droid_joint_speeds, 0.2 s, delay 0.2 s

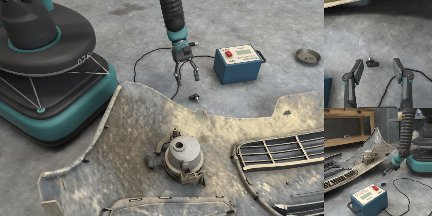R joints -50 63 105 -81 39 -11, 503 305 107, 51 -35 -78, -64 -76 -8, 62. Torso joints 46. Camera 872 -423 855, -38 55 -75, 83 55 -1

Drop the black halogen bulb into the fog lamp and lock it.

[-0.07, 0.15, -0.07, -0.23, 0.03, 0.19, 0.32, 0.000]
